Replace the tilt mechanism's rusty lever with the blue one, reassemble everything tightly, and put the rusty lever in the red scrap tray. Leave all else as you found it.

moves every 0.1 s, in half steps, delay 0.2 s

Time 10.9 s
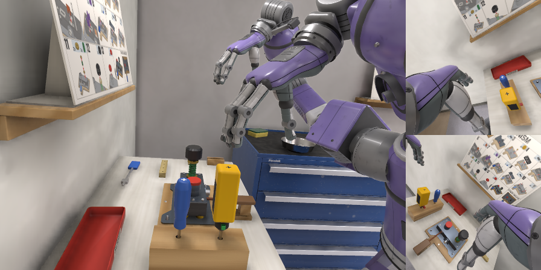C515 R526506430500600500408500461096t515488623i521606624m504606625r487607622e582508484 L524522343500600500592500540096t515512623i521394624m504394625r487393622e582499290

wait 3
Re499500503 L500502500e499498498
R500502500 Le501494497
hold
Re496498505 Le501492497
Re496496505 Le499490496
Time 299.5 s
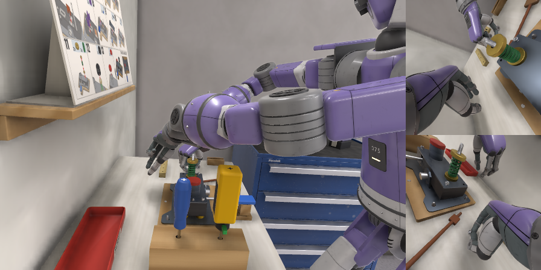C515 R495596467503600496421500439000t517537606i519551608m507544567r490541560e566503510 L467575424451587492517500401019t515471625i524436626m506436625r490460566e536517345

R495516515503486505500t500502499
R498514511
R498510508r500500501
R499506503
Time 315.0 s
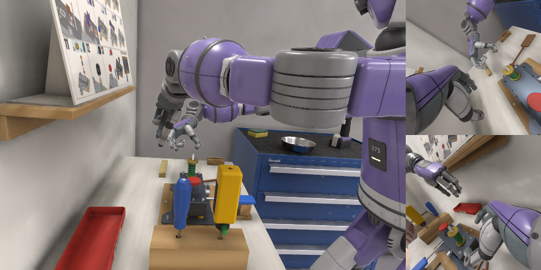C515 R492565450539557428413499451042t515508617i515586619m506543574r490540566e565529502 L477546411474597496515500401054t515488625i524418626m506418626r490460566e534502331

R511478514522490531500t502497502 L552448423503502475500
R513478513522490531500t502497501 L555454419504502473500
R513478513524490530500 L558464417504504476500
R513480513523490528500t498499500 L560478416e541494423
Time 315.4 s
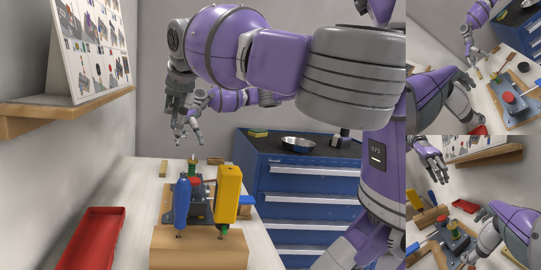C515 R494562454530576443418490444053t516501624i515594625m506543574r490540566e569521507 L489534395491600499514500401065t515493625i524413626m506413625r490460566e538498316

R515480512523490528500t498500500 L563488414500502493500e551496417
R517478511521490529500 L566498414e558502417
R518480512522490531500 L566506414499502498500e565508420
R516480513522490531500 L560508420e564508430
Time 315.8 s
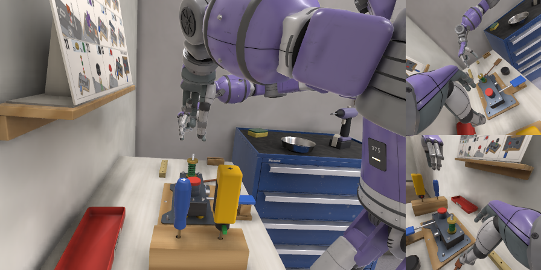C515 R496558458516589458425484436055t515499624i515594625m506543574r490540566e575512512 L502530377499600500512500401065t515493625i524413626m506413625r490460566e546497300

R516480513523492528500 L552506430499502498500e560506442
R515482512522492526500 L538508449e544506462
R514482510519492526500 L524504468e530502476
R510488508514494517500 L510502486
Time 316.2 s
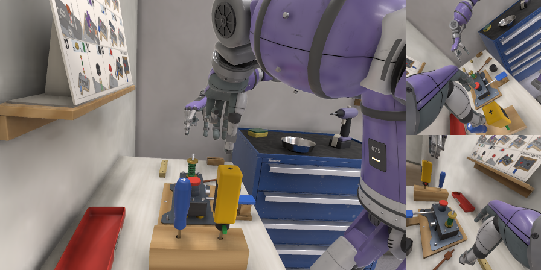C515 R499554461498597475433480428055t515499624i515594625m506543574r490540566e580494515 L514531362499600500511500401065t515493625i524413626m506413625r490460566e559499285

R507494507509496511500
L500500500500502500500
hold
hold
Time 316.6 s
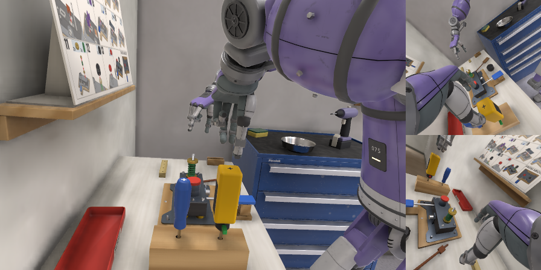C515 R501551463487598484439479424055t515499624i515594625m506543574r490540566e583482515 L516531359500600500510500401065t515493625i524413626m506413625r490460566e563499281

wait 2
Rt500497500i502504500m500501511
Rt500493500i505508500m499515535
Rt500491499i506509500m499537547
Rt500492498i507507499m501557536
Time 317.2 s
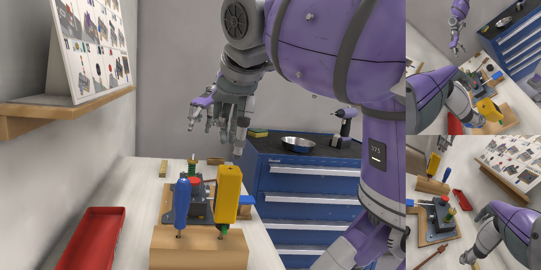C515 R501551463487598484439479424056t515498624i515595625m506543577r490540566e583482515 L516531359500600500510500400065t515493625i524413626m506413625r490460566e563499281

Rm502546516
Rm501528502
Rt500499500
hold
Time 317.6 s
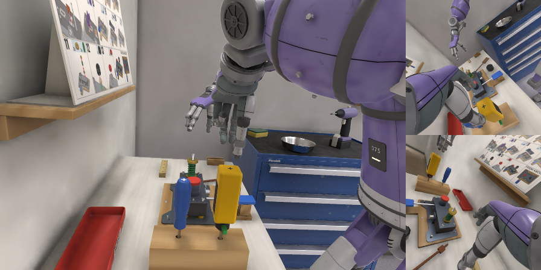C515 R501551463488598483439479424096t515489623i523605624m506596626r490540566e583482515 L516531359500600500510500400065t515493625i524413626m506413625r490460566e563499281

hold
hold
hold
L499510498t500497500i500503500m500503500
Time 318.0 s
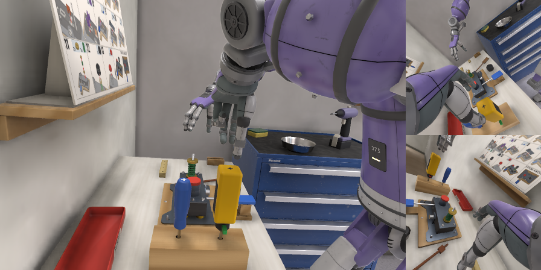C515 R501551463488598483439479424096t515488623i524606624m506606626r490540566e583482515 L516531359500600500510500400065t515493625i524413626m506413625r490460566e563499281

L501522497500502500500t500489500m500505500r500500499
L502544496500504500500t500499500i500499500m500502500
L502560496500504500500t500495500i500501500m500503500
L501566497t500504500m500499500
L500560500
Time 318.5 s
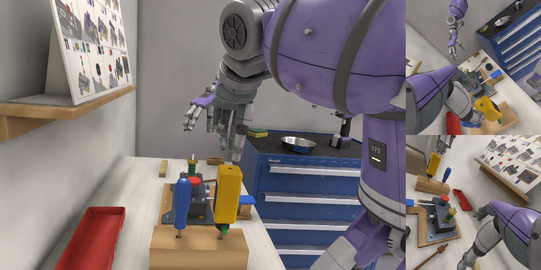C515 R501551463487598483439479424096t515488623i524606624m506606626r490540566e583482515 L516536358500600500508500400056t515487625i524415626m506416625r490460566e564501281

L500546500r500500501
L500530500
L500514500
L500504500
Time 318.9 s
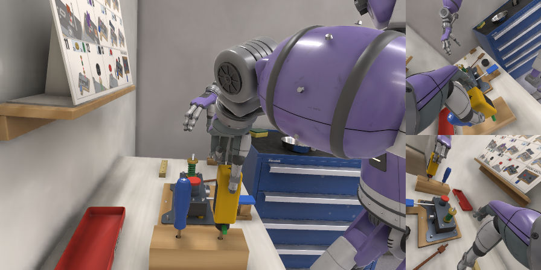C515 R501551463488598483439479424096t515488623i524606624m506606626r490540566e583482515 L516548358500600500507500400059t515490625i524416626m506416625r490460566e565507281

hold
Lt500496500i500503500m500505500
hold
Li500503500m500505500
Lt500496500i500505500m500505500
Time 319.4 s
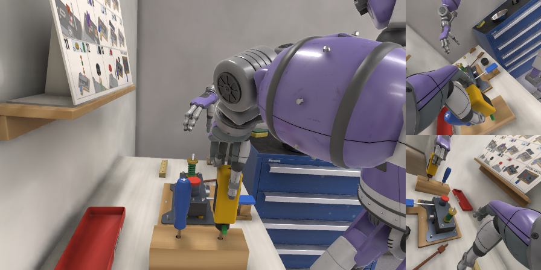C515 R501551463487598483439479424096t515488623i524606624m506606626r490540566e583482515 L516550358500600500508500400058t515490625i524417626m506417625r490460566e565508281

Lt500496500m500505500
Lt500496500i500506500m500505500
Lt500496500i500506500m500505500
Lt500495500i500507500m500505500
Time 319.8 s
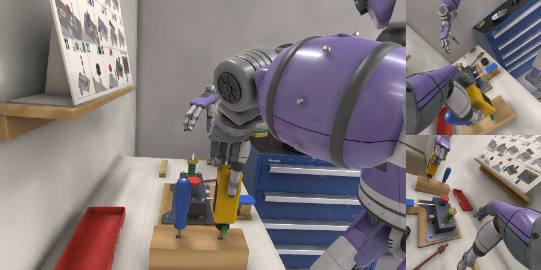C515 R501551463488598483439479424096t515488623i524606624m506606626r490540566e583482515 L516550358500600500508500400047t515485625i524422626m506424625r490460566e565508281

Lt500495500i500507500m501500500
Lt500492499i500505499m500504499r500500499
Lt502475493i499513496m500512495r500500497
Lt504460485i497521493m499520492
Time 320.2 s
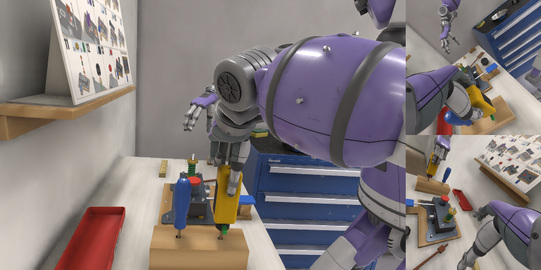C515 R501551463488598483439479424096t515488623i524606624m506606626r490540566e583482515 L516550358500600500508500400039t515482625i524428626m506427626r490460566e565508281

Lt505457482i497524492m499522491r500500497
Lt505456482i497525492m499523491r500500497
Lr500500497
Lr500500497
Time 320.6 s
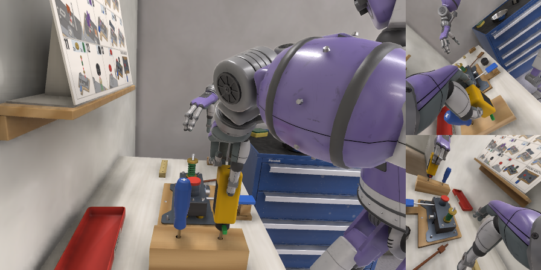C515 R500551463488598483439479424096t515488623i524606624m506606626r490540566e583482515 L516550358500600500508500400035t515479624i523429626m506428625r490460563e565508281

Lr500499497
hold
Lr500499497
hold
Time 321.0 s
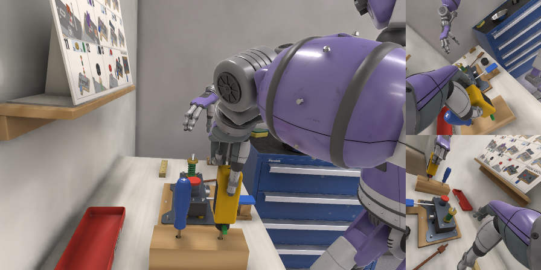C515 R501551463488598483439479424096t515488623i524606624m506606626r490540566e583482515 L516550358500600500508500400035t515479625i524429626m506429625r490459559e565508281

hold
L500486500r500499499e499488498
L500470500e497480499
L500444500e496470498
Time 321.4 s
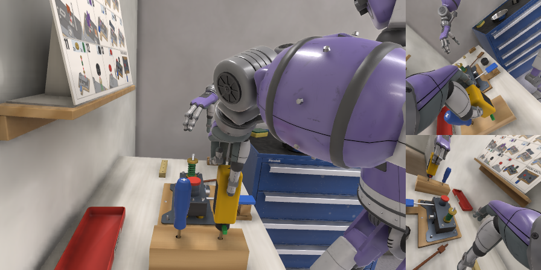C515 R501551463488598483439479424096t515488623i524606624m506606626r490540566e583482515 L516550358500600500508500400035t515479625i524429626m506429625r490458557e565508281

L502422499
L502410499
L499408503502498499500
L495424510502484499500
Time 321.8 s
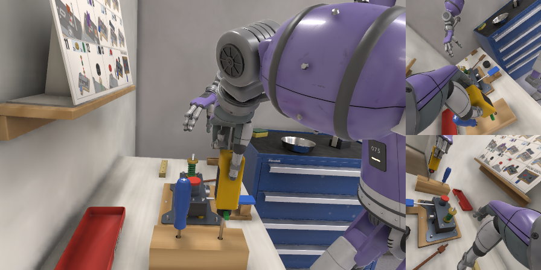C515 R500552463488598483439479424096t515488623i524606624m506606626r490540566e583482515 L516540358500600500508500400035t515479625i524429626m506429625r490457556e565502281

L489446519499466498500
L485464529499448498500
L482476535500438500500e493466507
L482484538500434500500
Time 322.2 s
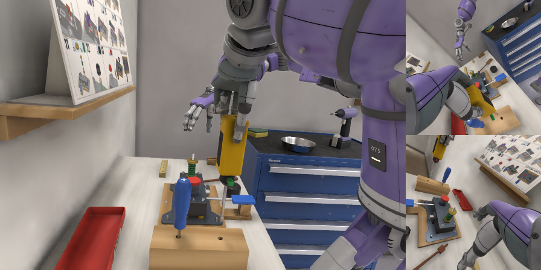C515 R500551463488598484439479424096t515488623i524606624m506606626r490540566e583482515 L515524360500600500519500402035t515479625i524429626m506429625r490457556e563496282

L482484538500432500500
L480486539502430499500
L480486539502430499500
R503496491498496501500 L480486539500430500500
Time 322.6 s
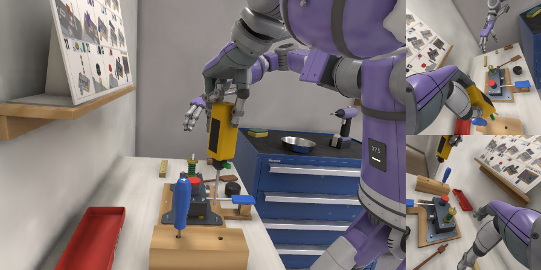C515 R501551463488598484439479424096t515488623i524606624m506606626r490540566e583482515 L511521367501600499562499421035t515479625i524429626m506429625r490457556e560489285

R510492479495492503500 L481484541500430500500
R520484458490486507500 L480484539500432500500e455456570
R529478438485480507500 L480484539500430500500e456454576
R535472422482474509500 L482484538500430500500e457462585
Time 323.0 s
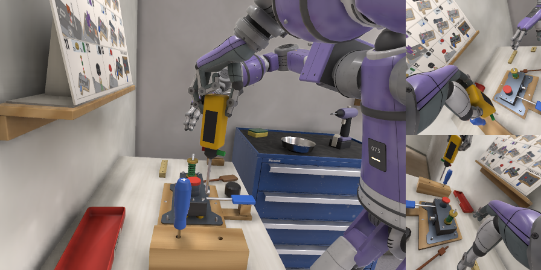C515 R501551461487597482441478422096t515488623i524606624m506606626r490540566e584483515 L507518376502600500592499461035t515479625i524429626m506429625r490457556e551482294

R537470414480470510500 L482486538500432500500e461464590
R538468408480468510500 L480484539500432500500e467468596
R539472410479470509500e489524502 L482488538500432500500e477462596
R533472414479472509500e480550499 L482486538500436500500e491446596
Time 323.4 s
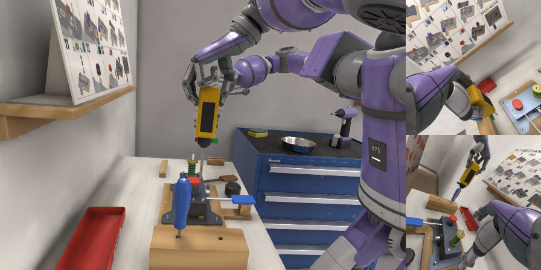C515 R508545445485594468457465417096t515488623i524606624m506606626r490540566e584485515 L503515384501600501599499510035t515479625i524429626m506429625r490457556e543474312

R527482420483474506500 L486488533500442500500e503442589
R510490427490484507500 L489486524500460500500e505460563
R499508436 L493496514500474500500e505478540
R492508451 L496496505501488502500e503488519
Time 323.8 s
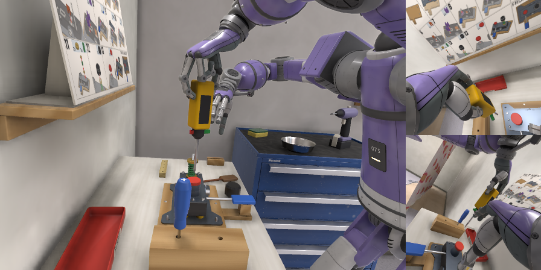C515 R515539426487587453477451416096t515488623i524606624m506606626r490540566e580496515 L499512392501600502585498553035t515479625i524429626m506429625r490457556e540464331

R494506466
R498504482 L500498500500500500500
hold
hold
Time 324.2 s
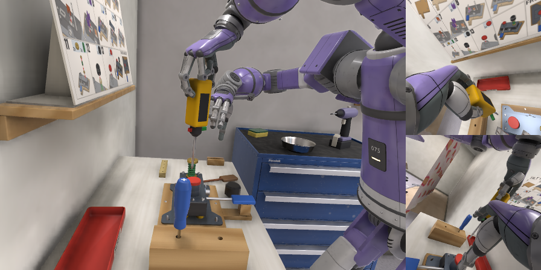C515 R514541415488587452480450416096t515488623i524606624m506606626r490540566e574508512 L498512393501600502577498563035t515479625i524429626m506429625r490457556e541461337

hold
R492500495
R486500490499500498500
R484502487
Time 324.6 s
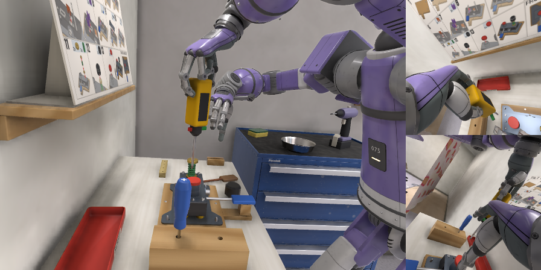C515 R514541415487587452480450416096t515488623i524606624m506606626r490540566e573509512 L498512394501600502577498563035t515479625i524429626m506429625r490457556e541461337

R483502489
R486500490
R489500490
R489500490
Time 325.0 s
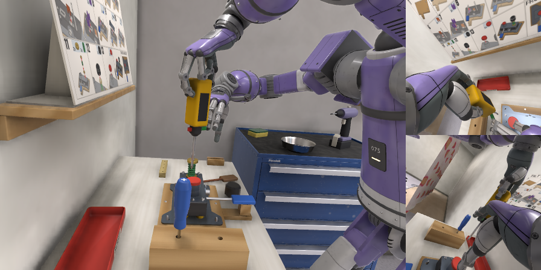C515 R511541412488586451480450416096t515488623i524606624m506606626r490540566e570513510 L498512393501600502577498563035t515479625i524429626m506429625r490457556e541461337

R489500490m500503499
Rm500502499
hold
Rm499502500
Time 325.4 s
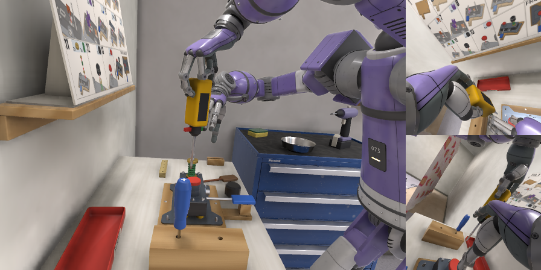C515 R508541410488586451480450416096t515488623i524606624m507605625r490540566e567515508 L498512393501600502577499563035t515480625i524429626m506429625r490457556e541461337

R500500500
R501500502m499503500
R508500509
R519500519m499503500
R527502535502502499500m499501500 L503498501502508499500
